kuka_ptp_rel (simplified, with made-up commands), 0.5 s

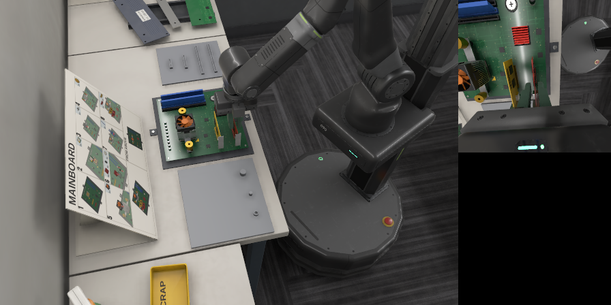R joints 17 33 100 0 48 98, 446 -187 915, 0 0 -100, -90 43 0, 13. Torso joints 449. Base. Camera 948 420 1882, -36 -45 -82, -79 61 1

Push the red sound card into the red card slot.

PTP_REL {A1 -1.01, A2 -13.33, A3 1.53, A4 -1.27, A5 5.80, A6 1.71}
GRIP(60.0)
